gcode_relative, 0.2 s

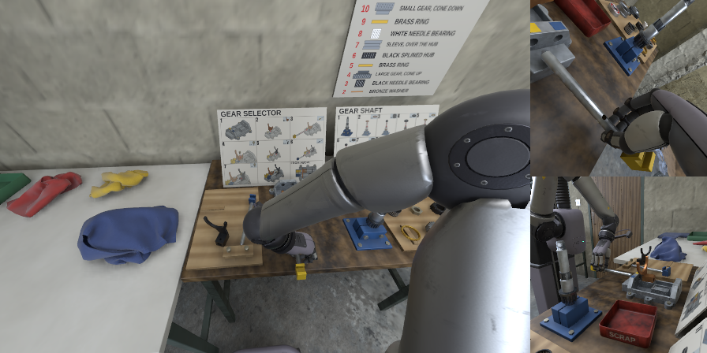R 346 -109 47, 2 0 -100, 3 -100 0, 8, tips 13 30 105, 18 50 104, 3 50 103, -10 57 102. Base. Camera 134 -7 519, 75 -6 -66, -7 -100 0

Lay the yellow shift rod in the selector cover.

G91 G1 X4.0 Y0.2 Z-3.3 A-0.5 B-0.7 C0.5 S0.0
